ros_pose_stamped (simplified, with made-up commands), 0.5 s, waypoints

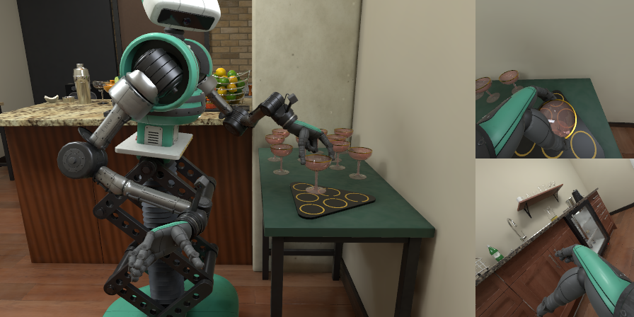R 119 -544 78, 31 -93 -20, -92 -34 17, 96, tips 15 -12 123, 21 106 124, 4 106 125, -13 107 122, -28 104 102. L 486 -67 145, 18 -47 -86, -94 -35 0, 82, tips 15 2 125, 24 -95 126, 6 -96 125, -10 -42 56, -22 -41 51. Base. Camera 271 -1140 465, -3 96 -28, 100 3 -1
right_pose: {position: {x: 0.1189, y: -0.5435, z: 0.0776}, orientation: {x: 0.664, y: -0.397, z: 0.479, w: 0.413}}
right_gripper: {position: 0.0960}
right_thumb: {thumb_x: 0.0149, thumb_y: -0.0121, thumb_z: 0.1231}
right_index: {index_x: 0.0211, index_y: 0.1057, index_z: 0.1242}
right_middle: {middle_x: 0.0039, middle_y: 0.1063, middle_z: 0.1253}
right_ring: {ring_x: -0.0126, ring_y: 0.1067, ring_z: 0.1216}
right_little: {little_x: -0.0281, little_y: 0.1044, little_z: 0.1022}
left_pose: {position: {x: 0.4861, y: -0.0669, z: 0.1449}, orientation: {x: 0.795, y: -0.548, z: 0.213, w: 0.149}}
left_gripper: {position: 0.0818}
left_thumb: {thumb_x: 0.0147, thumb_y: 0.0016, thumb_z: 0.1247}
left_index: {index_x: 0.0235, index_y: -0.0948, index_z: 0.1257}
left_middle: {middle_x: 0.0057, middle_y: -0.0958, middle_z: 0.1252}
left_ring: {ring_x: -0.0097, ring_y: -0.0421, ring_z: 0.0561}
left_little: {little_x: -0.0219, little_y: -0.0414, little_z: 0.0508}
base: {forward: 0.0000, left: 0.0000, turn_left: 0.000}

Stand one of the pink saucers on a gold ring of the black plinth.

right_pose: {position: {x: 0.1186, y: -0.5438, z: 0.0774}, orientation: {x: 0.664, y: -0.397, z: 0.480, w: 0.413}}
left_pose: {position: {x: 0.4619, y: -0.1374, z: 0.1454}, orientation: {x: 0.779, y: -0.569, z: 0.212, w: 0.154}}
left_gripper: {position: 0.0669}
left_thumb: {thumb_x: 0.0155, thumb_y: -0.0127, thumb_z: 0.1260}
left_index: {index_x: 0.0225, index_y: -0.0851, index_z: 0.1267}
left_middle: {middle_x: 0.0061, middle_y: -0.0896, middle_z: 0.1253}
left_ring: {ring_x: -0.0098, ring_y: -0.0423, ring_z: 0.0558}
left_little: {little_x: -0.0216, little_y: -0.0414, little_z: 0.0508}
base: {forward: 0.0000, left: -0.0001, turn_left: 0.000}
